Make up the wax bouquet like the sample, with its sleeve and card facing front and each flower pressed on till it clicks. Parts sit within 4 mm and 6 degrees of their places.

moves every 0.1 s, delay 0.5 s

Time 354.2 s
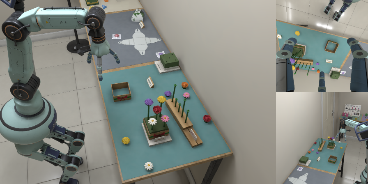C546 R457683472500600500502500600142t500418647i571541647m429541647e372634480

hold
R500497500
R500491500e500492500
R500483500e500483500
R501477500e500478500
R501474500e501479500
R500474500e500479500
R500478500e500478500
R500478500e499477500
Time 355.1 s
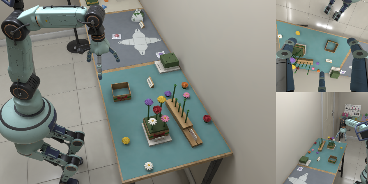C546 R457680472500600500502500600142t500418647i571541647m429541647e373633480

R501481500e499477500
R500482500e498476500
R500489500e498476500
hold
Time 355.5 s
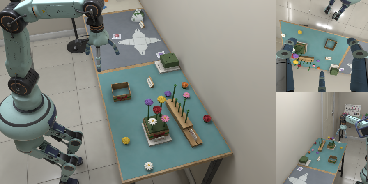C546 R457668472500600500502500600142t500418647i571541647m429541647e373623480

R500500500
hold
hold
hold
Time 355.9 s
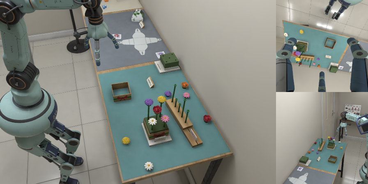C546 R457660472500600500502500600142t500418647i571541647m429541647e373613480

hold
B506504500
B515510500
B524518500
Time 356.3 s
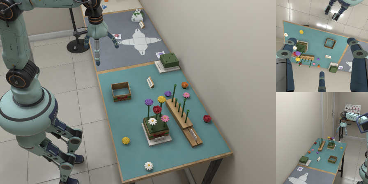C546 R457660472500600500502500600142t500418647i571541647m429541647e372609480

B533524500
B540529501
B544531501
B546533500
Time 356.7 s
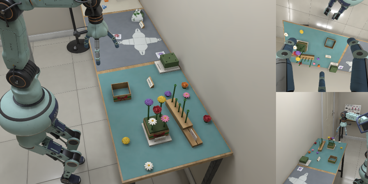C546 R458660473500600500502500600142t500418647i571541647m429541647e373609480

B545532500
B542530501
B536526501
B528520500
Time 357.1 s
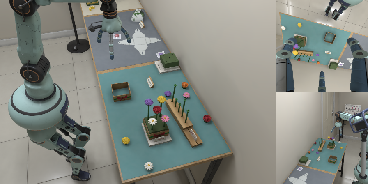C546 R474660484500600500501500600142t500418647i571541647m429541647e386609490

B518513500
B509506500
hold
hold
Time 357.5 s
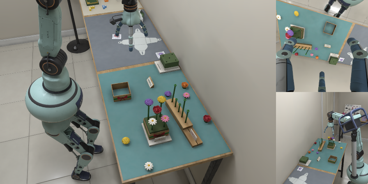C546 R494660498499600500501500600142t500418647i571541647m429541647e406609503

R499500499
hold
hold
hold
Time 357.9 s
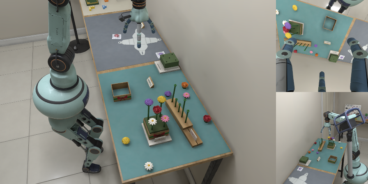C546 R501660503499600500501500600142t500418647i571541647m429541647e416609510

hold
R496512501
R492525502500499500500
R488538503500498500500
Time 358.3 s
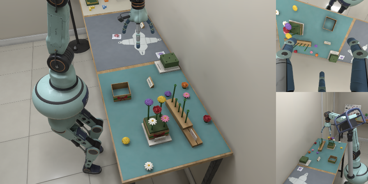C546 R500660502500600500501500600142t500418647i571541647m429541647e415609509

R486546504500497500500
R485550504500496500500
R485550504500496500500
R485550504500497500500
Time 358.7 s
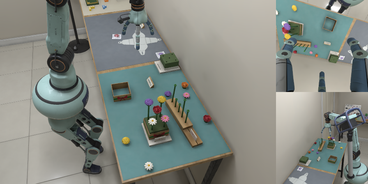C546 R499664503499600500501500600142t500418647i571541647m429541647e415609510

R484550504500496499500
R484550504500496499500
R485549504500496500500
R485551504500496500500
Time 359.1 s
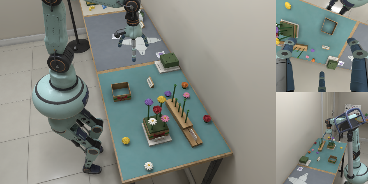C546 R493684504499600500496500600142t500418647i571541647m429541647e409608510

R485550504500496500500
R484550504500496500500
R484551504500496500500
R485550504500497500500
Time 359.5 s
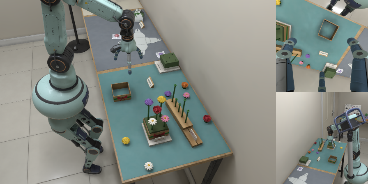C546 R486707506500600500490500600142t500418647i571541647m429541647e408608510

R486548504500498500500
R488540503500498499500
R490530503
R494516502500499500500
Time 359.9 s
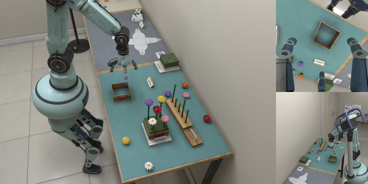C546 R479729508500600500484500599142t500418647i571541647m429541647e414609510

hold
hold
hold
hold
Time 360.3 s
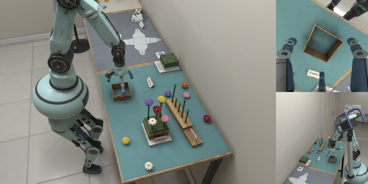C546 R474748510500600500481500598142t500418647i571541647m429541647e426612510

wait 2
R500506499t500505500i496498500m504498500
R500512498
R501516498i496498500m504498500
R500517499t500503500i497498500m503498500
R500516500t500503500i496498500m504498500
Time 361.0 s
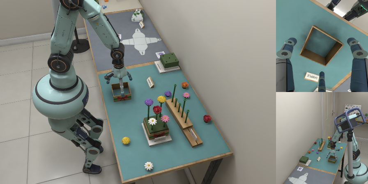C546 R473751510500600500480500598142t500418647i571541647m429541647e429614510

R500512500t500503500
R500507500t500503500i497498500m503498500
Rt500503500i497498500m503498500
Rt500503500i497498500m503498500
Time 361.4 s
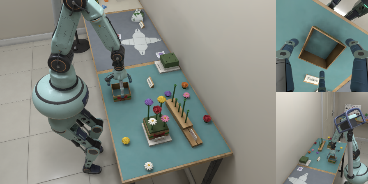C546 R473755509500600500480500598138t500423647i567539647m433539647e434616510

Rt500503500i497498500m503498500
Rt500503500i501501500m499501500
Rt500503500
Rt500503500
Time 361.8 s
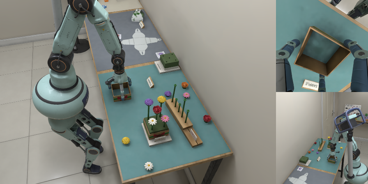C546 R473761509500600500480500598129t500427647i563536647m437536647e440618510

Rt500503500
Ri501500500m499500500
Rt500500499
Rt500499500i497498500m503498500
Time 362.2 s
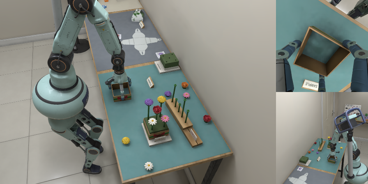C546 R473761509500600500480500598123t500431647i561535647m439534647e440618510

Rt500501500
Rt500502500i496498500m504498500
Ri501501500m499501500
Rt500498500i500501500m500501500
Rt500499501i496498501m504498501
Ri496498501m504498501
hold
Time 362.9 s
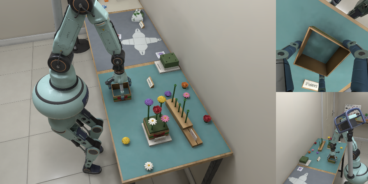C546 R473761509500600500480500598121t500434647i561535647m439535647e440618510

hold
hold
hold
R500489501500501500500
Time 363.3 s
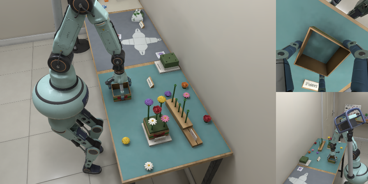C546 R473761509500600500480500598121t500434647i561535647m439535647e440618510

R501479505500503500500
R504473518499507500500
R509472532499511501500
R513476543500514501500
R514483549500515501500
R514488552500516501500
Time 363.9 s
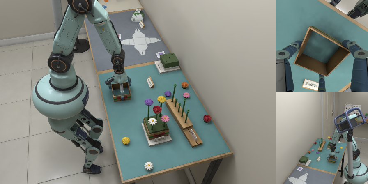C546 R473759509500600500481500598120t500434647i560534647m440534647e438617510

R515492553500517501500
R515494553500518501500
R514495550501518501500
R514495550501519501500
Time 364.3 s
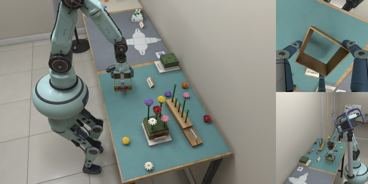C546 R476747522499600499496501600120t500434647i560534647m440534647e429614514

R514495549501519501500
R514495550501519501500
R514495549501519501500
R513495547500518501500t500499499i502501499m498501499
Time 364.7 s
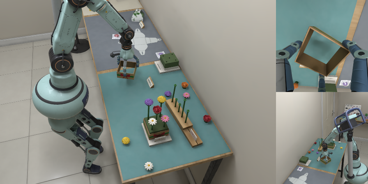C546 R483743544497600497521503598120t500434647i560534647m440534647e433616521

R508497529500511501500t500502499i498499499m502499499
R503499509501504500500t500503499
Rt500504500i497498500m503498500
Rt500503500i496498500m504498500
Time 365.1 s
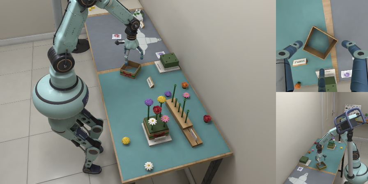C546 R489740565495600498548504588118t500434647i558533648m442533648e439620530

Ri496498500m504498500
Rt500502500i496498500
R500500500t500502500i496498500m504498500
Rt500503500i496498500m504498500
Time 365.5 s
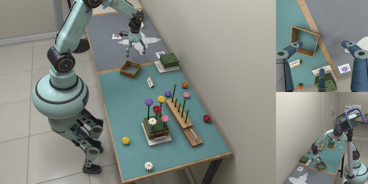C546 R493739579494600499563505578114t500435647i557533647m443533647e443624536

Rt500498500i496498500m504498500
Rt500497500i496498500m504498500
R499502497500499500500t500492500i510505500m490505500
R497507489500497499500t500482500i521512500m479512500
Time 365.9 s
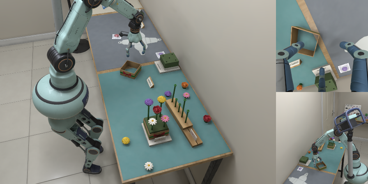C546 R493739578494600500563504578107t500438647i553531647m447531647e443624536

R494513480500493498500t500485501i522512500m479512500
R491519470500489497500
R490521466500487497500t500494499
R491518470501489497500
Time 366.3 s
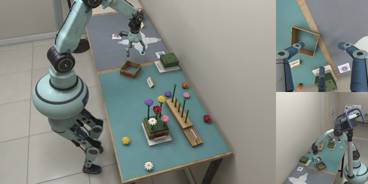C546 R493739578494600500563504578100t500438647i549528647m451528647e443624536

R494514478501492498500t500497499
R497507489
hold
hold
